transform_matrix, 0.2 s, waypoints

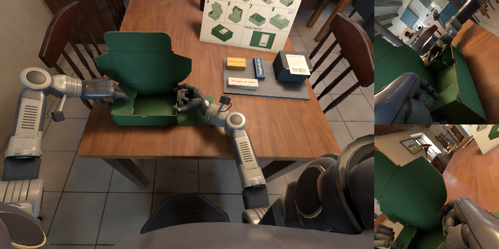R 501 -29 830, 17 98 -10, 99 -17 1, 46, tips 17 4 116, 15 86 120, 6 44 74, -10 40 66, -21 39 60. L 516 174 821, 17 -30 -94, -5 95 -31, 25, tips 14 -20 123, 15 -75 125, 6 -44 71, -10 -41 63, -21 -39 57. Base. Head -9 60. Camera 94 -9 1338, 49 -8 -87, -16 -99 0
right matrix: 0.009 0.985 0.172 0.501 0.096 -0.172 0.980 -0.029 0.995 0.008 -0.096 0.830; gripper: 0.046; thumb: 0.017 0.004 0.116; index: 0.015 0.086 0.120; middle: 0.006 0.044 0.074; ring: -0.010 0.040 0.066; little: -0.021 0.039 0.060
left matrix: -0.985 -0.050 0.167 0.516 -0.099 0.948 -0.302 0.174 -0.143 -0.314 -0.939 0.821; gripper: 0.025; thumb: 0.014 -0.020 0.123; index: 0.015 -0.075 0.125; middle: 0.006 -0.044 0.071; ring: -0.010 -0.041 0.063; little: -0.021 -0.039 0.057
base: 0.000 0.000 0.000
head: -0.160 1.052

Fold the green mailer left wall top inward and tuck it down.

right matrix: 0.016 0.986 0.167 0.499 0.099 -0.168 0.981 -0.027 0.995 0.001 -0.100 0.815; gripper: 0.052; thumb: -0.001 0.000 0.114; index: 0.010 0.091 0.120
left matrix: -0.986 -0.048 0.161 0.516 -0.095 0.949 -0.300 0.175 -0.138 -0.311 -0.940 0.817; gripper: 0.009; thumb: 0.017 -0.023 0.123; index: 0.015 -0.073 0.125
